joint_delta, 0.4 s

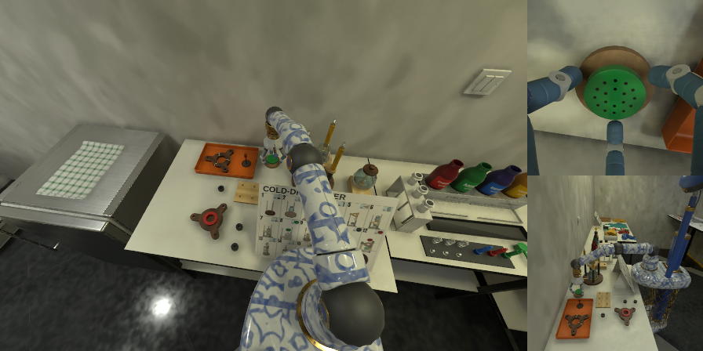R joints -16 76 8 35 -8 69 -52, 677 211 35, 0 0 -100, 29 96 0, 68, tips 0 -42 147, 36 21 147, -36 21 147. Torso joints 579. Base. Head 8 53. Camera 13 161 775, 59 8 -80, 14 -99 0

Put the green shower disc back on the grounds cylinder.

R500500500501500500500485t500508500i493496500m508495500
